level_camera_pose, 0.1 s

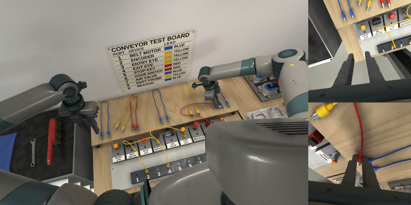R 337 896 550, 42 89 -18, 40 0 92, 14. L -313 652 287, 1 99 -16, 100 0 6, 30. Base. Camera 1861, -5 84 54, 100 6 0
R584724388542589482540500592014 L422663322501599484600500506030 B500500500

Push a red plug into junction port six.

R582712387527595488537501593000
